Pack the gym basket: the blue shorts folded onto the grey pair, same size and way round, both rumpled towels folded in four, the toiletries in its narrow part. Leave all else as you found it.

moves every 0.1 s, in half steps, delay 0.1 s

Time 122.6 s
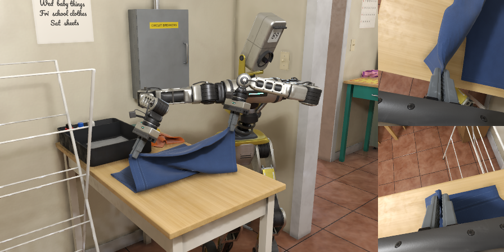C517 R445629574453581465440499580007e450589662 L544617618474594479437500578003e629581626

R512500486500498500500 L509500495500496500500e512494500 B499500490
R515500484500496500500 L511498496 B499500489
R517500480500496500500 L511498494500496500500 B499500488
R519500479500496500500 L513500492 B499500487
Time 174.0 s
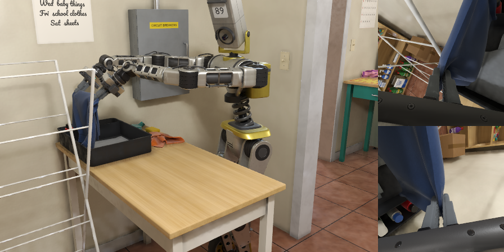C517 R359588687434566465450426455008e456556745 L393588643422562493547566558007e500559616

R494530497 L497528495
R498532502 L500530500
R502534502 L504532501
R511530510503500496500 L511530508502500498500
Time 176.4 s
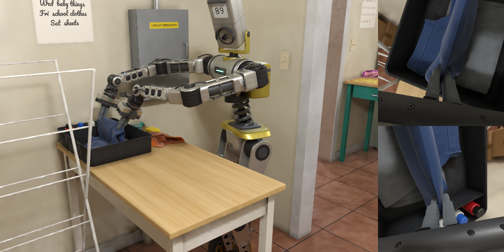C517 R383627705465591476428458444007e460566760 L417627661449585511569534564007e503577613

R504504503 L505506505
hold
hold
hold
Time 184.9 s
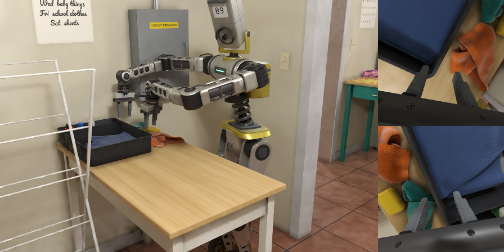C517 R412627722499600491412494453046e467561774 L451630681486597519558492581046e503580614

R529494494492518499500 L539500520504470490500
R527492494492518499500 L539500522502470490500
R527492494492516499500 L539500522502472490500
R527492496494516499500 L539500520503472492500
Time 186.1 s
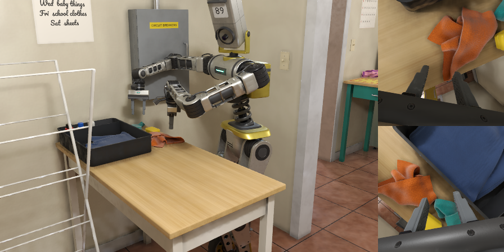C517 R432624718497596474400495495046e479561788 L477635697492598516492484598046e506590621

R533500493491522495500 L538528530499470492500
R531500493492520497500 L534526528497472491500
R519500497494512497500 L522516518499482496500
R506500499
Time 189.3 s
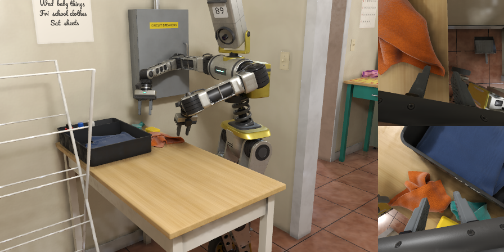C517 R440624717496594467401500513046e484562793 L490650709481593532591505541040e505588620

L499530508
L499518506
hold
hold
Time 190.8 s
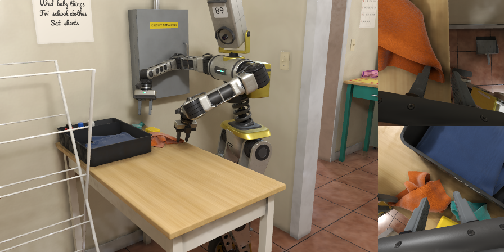C517 R440624717496594467401500513046e484562793 L489660711480593533591505540040e506593623

L494504497
L494504497500500498493
L492504497
L492504497500498500494
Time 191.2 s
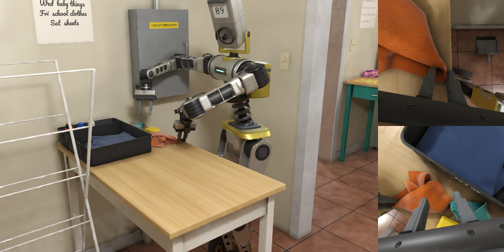C517 R440624717496594467401500513046e484562793 L488660711481592533592505540021e506593623

L493504495
L493504495498500500494
L493504495
L492504497500500498495
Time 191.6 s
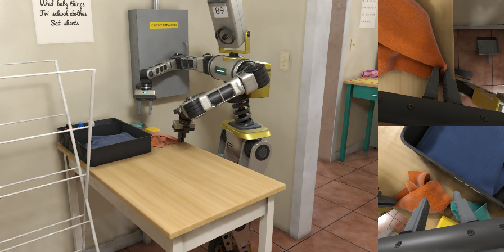C517 R440624717496594467401500513046e484562793 L487660710480593533591505540010e506592622

L492504497500500498495
L491506495
hold
hold
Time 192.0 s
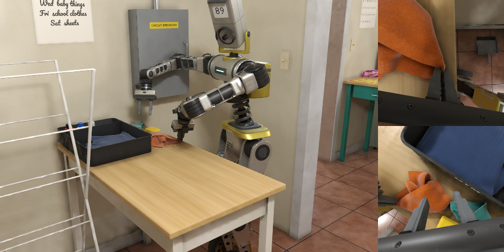C517 R440624717496594467401500513046e484562793 L486659710481592533592504540004e506592622

L498506498498498502490
hold
L500506498500500500500
hold
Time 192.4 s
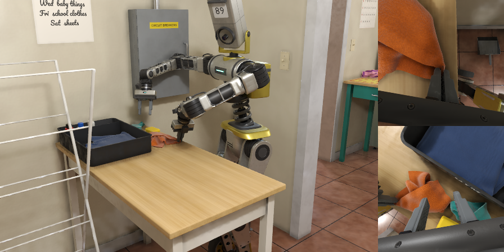C517 R440624717496594467401500513046e484562793 L486659710480593532591505541003e506592622

hold
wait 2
L501488496
L503470492498500498500
L505462493
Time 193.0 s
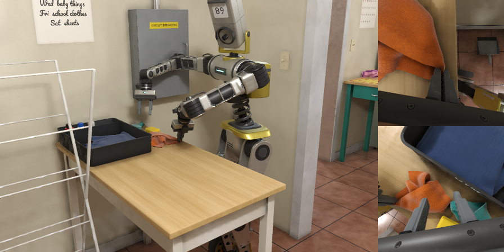C517 R440624717496594467401500513046e484562793 L486658709480592533591505540003e506592621

L505458491
L505456479497494495500e491468482
L507454467495488491500
L508456463496486489500
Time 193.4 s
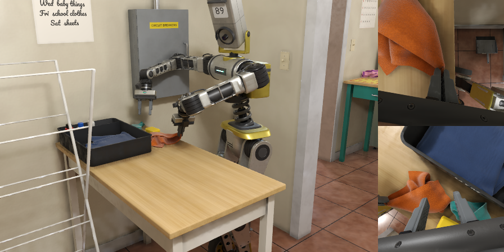C517 R440624717496594466401500513046e484562793 L487650707481593532591504541003e504586618

L507460465495488491500
L505474479497492493500
L501492492
hold
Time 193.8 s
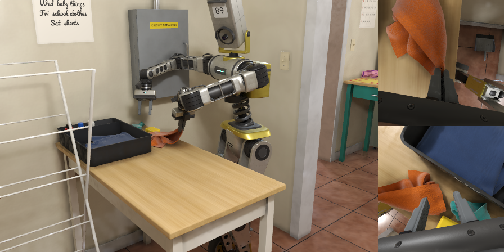C517 R440624717496594466401500513046e484562793 L488641699485595527587500549003e504582613

hold
hold
R509492481504496501500 L514500474498496500500
R516486462510494500500 L526498447496492499500
R520482452512492500500 L530498436498490498500
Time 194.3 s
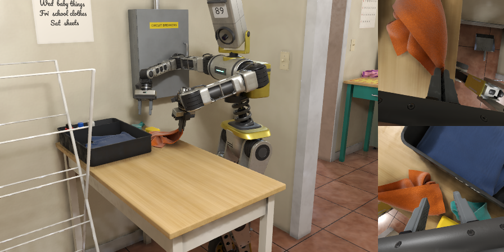C517 R440623716496594467401500512046e483562792 L490641697485595526586500550003e504581611

R521484455510492500500e461488466 L532500438496490497500
R521484457510492500500 L532500440496490497500
R521482457512492498500 L532500440496492497500
R519482454512492498500 L532500438496492497500
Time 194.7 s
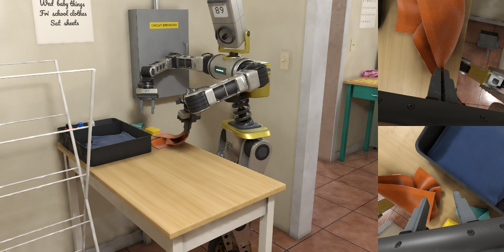C517 R445619706498597476400499506046e475560785 L497640684484596523582500557003e509581599

R517484454510492500500 L530498438496490499500
R517490458508492499500 L527500441498494500500
R516496462508492499500 L523500445e534486449
R514500464508494501500e476490460 L523500445
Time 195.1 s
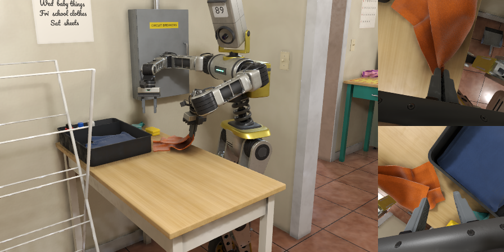C517 R449616696500599484400500500046e467558775 L503640670484597520579501561003e516580588

R514500464508494501500e476490456 L523500445
R514500462506494501500e478492456 L522500447
R514500462506494499500e480490456 L520500446
R514500464508494499500e481490453 L520500446
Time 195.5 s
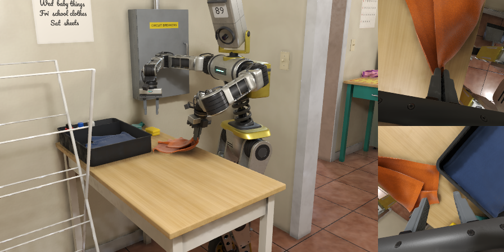C517 R452616689500599489400499496046e462556765 L508640660484597520579500561003e526576576

R514500464508494501500e483494453 L523500445
R514500464508494501500 L523500445
R514500464508494501500 L522500447
R514500464506494501500 L520500446
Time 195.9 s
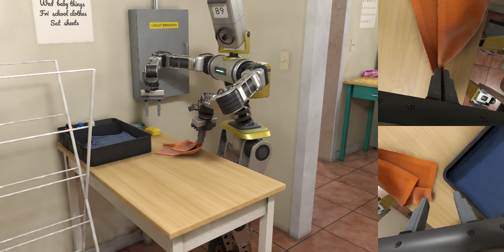C517 R455616681500600495400499491046e458555754 L513640648484597520579500561003e539573567

R513500466506494499500 L518502448
R508500477 L509502467
hold
hold
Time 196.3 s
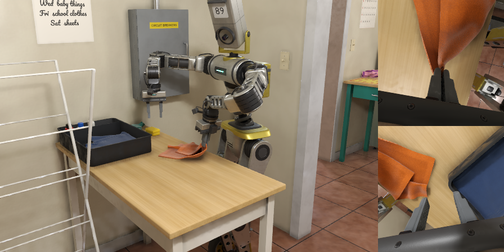C517 R458616673500600500401500487046e457554745 L517640636484597521579500561003e553570561

hold
hold
hold
R525520496500484500490
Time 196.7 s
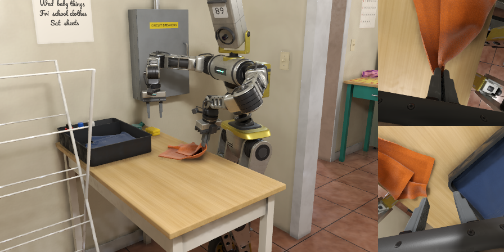C517 R458616673500600500401500487046e457554745 L517640636484597520579500561003e553570561

R548540489500470502500
R559546485500466502500
R557544485500466500500
R557546487500466500500
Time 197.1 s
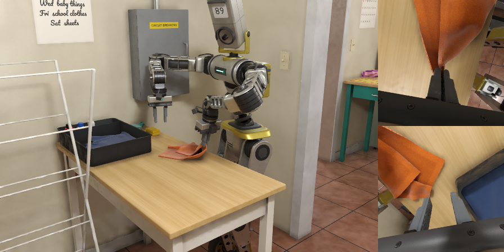C517 R466623671499600500405499470036e456557742 L517640637484597520579500561003e553570561

R557546487500466500500
R557546487500464500500
R555548486500466500500e500518464
R540556492500474500500
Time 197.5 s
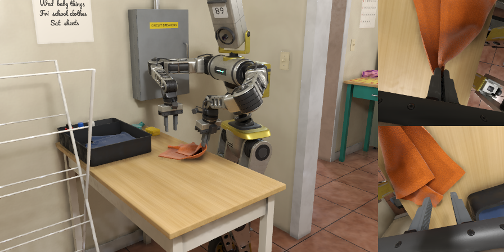C517 R479633668499600500416499446036e456563735 L517640637484597520579500561003e553570561

R527564498500482500500
R518570501500484500500 L500500500
R516566500500486500500
R510540502500490500500
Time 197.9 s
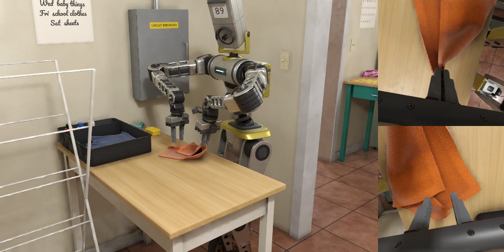C517 R486647667499600500426499432036e456570729 L517640637484597520579500561003e553570561

hold
R500500500
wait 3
R500498500
hold
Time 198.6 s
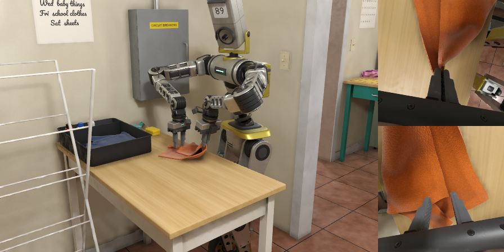C517 R487652667499600500429499429036e457573728 L517640637484597520579500561003e553570561

hold
hold
R498512498
R497522495500502498500
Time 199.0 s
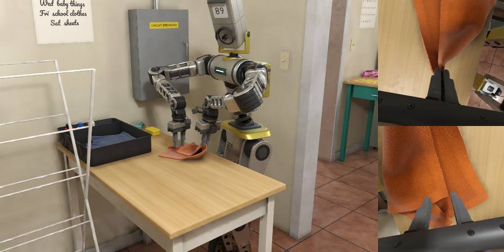C517 R487652667499600500429499429036e457573728 L517640637484597520579500561003e553570561

R499528496
R498526498
R500520500
R500514500
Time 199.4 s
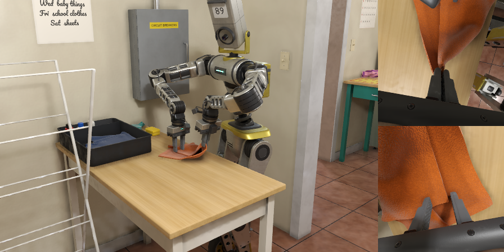C517 R487657666500600500429500430036e458576727 L517640636484597520579500561003e553570561

R500512498
R500510498
R500506500
hold
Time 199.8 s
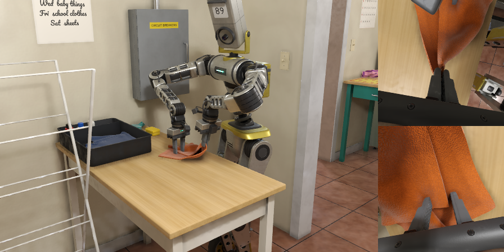C517 R487659666500600500429500430036e458578727 L517640637484597520579500561003e553570561

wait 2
R502504502498500500495
R504504503498500500491
R504504503 L500500500
R503504505500500500494
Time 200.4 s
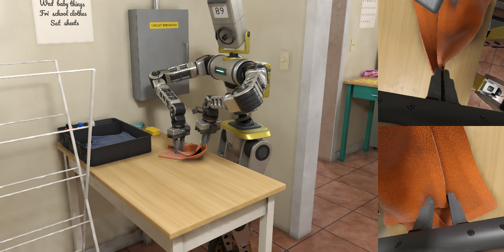C517 R487659667500600500429500430027e458578727 L517640637484597520579500561003e553570561

R505504505
R503504505500502500496
R505506507
R505504505500500500495
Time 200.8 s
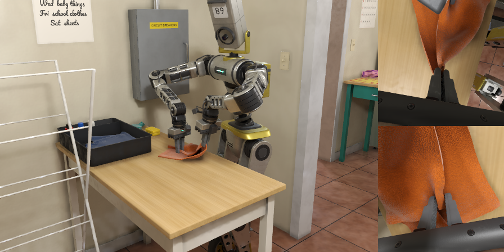C517 R488659667500600500428500430017e458578728 L517640637484597520579500561003e553570561

R505504507
R505504507500500500496
R505504507
R505506507500500500494
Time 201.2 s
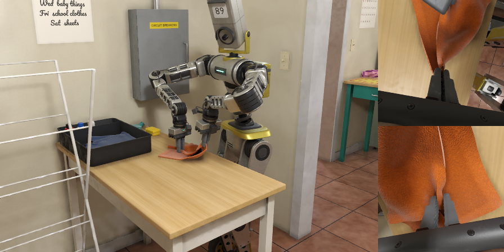C517 R488659668500600500429500430011e458578728 L517640637484597520579500561003e553570561

R505506507500500500494
R503504505
R503504505
hold
R503504505502500498490
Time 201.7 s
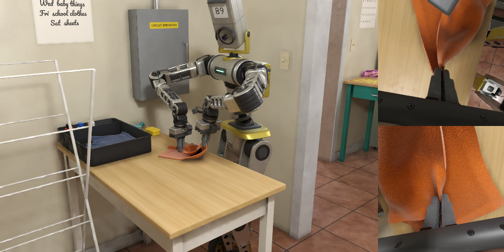C517 R489659668500600499429499430005e458578728 L517640637484597520579500561003e553570561

hold
hold
hold
hold
R496478497500502500500 L497490491496500497500
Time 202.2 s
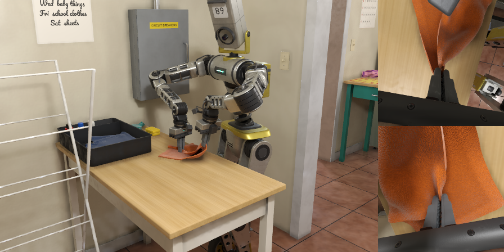C517 R489659669500600500429500430004e458578728 L517640637484597520579500561003e553570561

R491452493500504500500 L496480485493498495500
R489438490500506500500e492458501 L495476483491498493500
R489436490500506500500 L493478483491500493500
R490436488500504500500 L491480482493500493500
